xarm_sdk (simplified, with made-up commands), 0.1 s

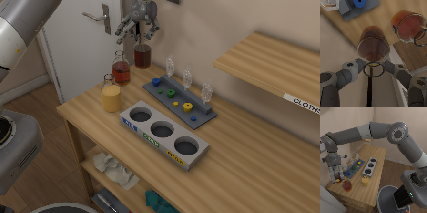R 772 -176 214, 18 12 -98, -47 88 2, 34, tips 0 -29 176, 30 106 171, 0 28 178, -30 105 171. Base. Camera -238 -528 754, 72 18 -67, 27 -96 3
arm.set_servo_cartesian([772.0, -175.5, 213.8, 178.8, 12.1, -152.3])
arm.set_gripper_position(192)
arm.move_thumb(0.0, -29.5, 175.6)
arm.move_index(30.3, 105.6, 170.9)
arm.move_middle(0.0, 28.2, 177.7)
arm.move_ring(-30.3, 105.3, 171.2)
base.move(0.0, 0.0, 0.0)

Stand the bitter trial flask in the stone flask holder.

arm.set_servo_cartesian([733.6, -199.2, 243.7, 178.4, 11.8, -154.9])
arm.set_gripper_position(110)
arm.move_thumb(0.0, -4.8, 166.6)
arm.move_index(30.3, 97.6, 174.9)
arm.move_middle(0.0, -8.8, 161.7)
arm.move_ring(-30.3, 98.3, 175.2)
base.move(-0.1, 0.0, 0.0)
